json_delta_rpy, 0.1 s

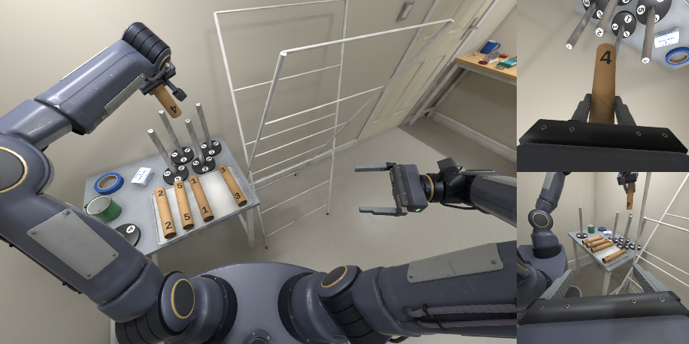R 306 -287 1020, 24 91 -33, 97 -19 17, 110. L 626 315 1146, 63 42 -65, -69 69 -22, 41. Camera 48 -2 1419, 63 -1 -78, -2 -100 0

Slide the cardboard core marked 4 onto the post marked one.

{"left": {"position": {"x": 18.2, "y": 14.1, "z": 0.8}, "rotation": {"roll": 3.1, "pitch": 1.7, "yaw": -2.8}, "grip": 0.34}}
